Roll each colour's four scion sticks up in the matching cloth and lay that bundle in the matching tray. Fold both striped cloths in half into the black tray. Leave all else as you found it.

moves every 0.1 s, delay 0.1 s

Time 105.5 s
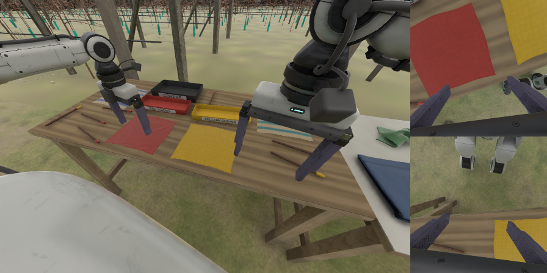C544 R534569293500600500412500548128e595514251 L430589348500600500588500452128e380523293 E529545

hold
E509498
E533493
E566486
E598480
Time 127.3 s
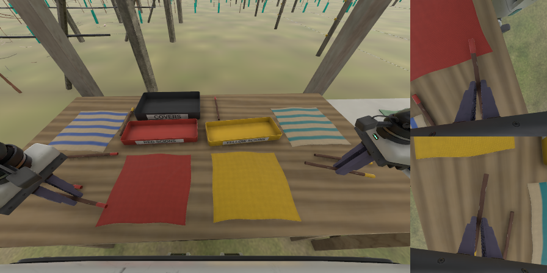C549 R601603302501600500522500598011e636536236 L412603281499600500483500402011e361536226 E500549

R449501510500494501500e491495536 L534500525500495499500e511449551
R449501510500494501500 L535501525501495498500
R449501510500494500500 L535502525501495498500
R450502510500495500500 L534502525501496499500
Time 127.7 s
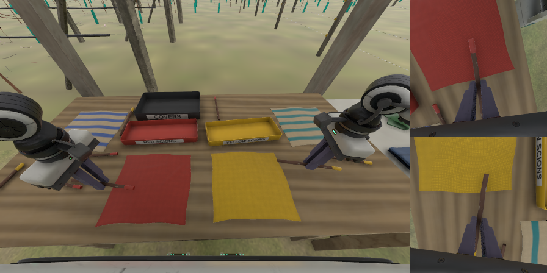C549 R581603306500600500513500599011e630534254 L425603291499600500489499401011e369515249 E500549

R452503509500495501500 L533503524500496499500e529472541
R454503509500495501500 L531504523500496498500e530478536
R455504509500495501500 L530505523501496499500e527488532
R454507509500495501500 L531508523501496499500
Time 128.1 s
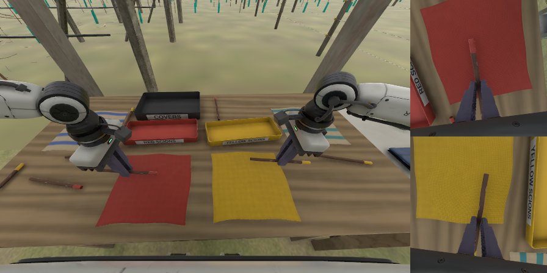C549 R557605311501600500505500600011e620534271 L440605302499600499497499400011e383506267 E500549

R454510509500496501500 L531510522501496499500
R461512508501496501500 L526512519501497499500
R471513506501496501500 L520513514500497499500
R484513503500497500500 L512512508
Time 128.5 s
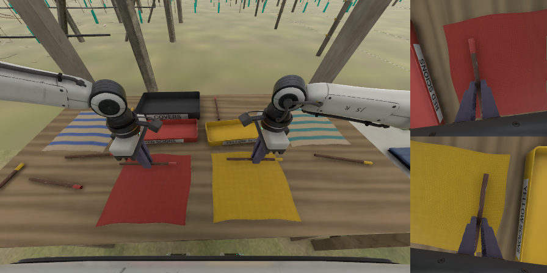C549 R540610314500600500498500600011e608537283 L451610310499600499503499400011e394507279 E500549

R494511501 L504511504501499499500
R499511500501499501500 L500511501
R500510500 L500510499
R500506500 L500506499
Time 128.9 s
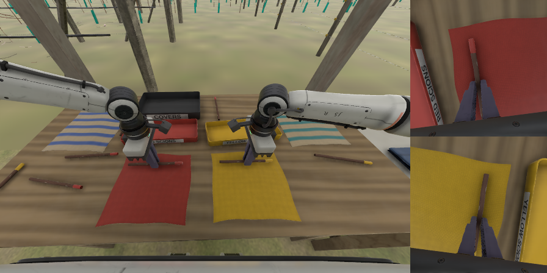C549 R538615314500600500496500600011e607539284 L452615311500600500503500400011e396509281 E500549

R500502500
hold
hold
R500500500500500500509 L500500501500500500509
hold
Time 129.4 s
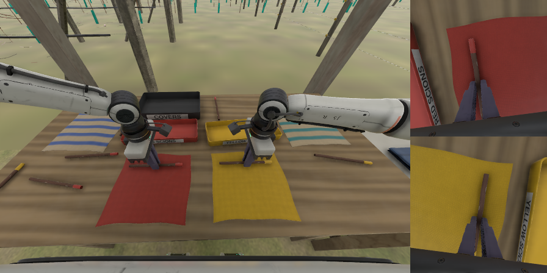C549 R538616314500600500496500600011e607540284 L452616311500600500503500400011e396509281 E500549

hold
hold
hold
hold
R500489500 L499489500
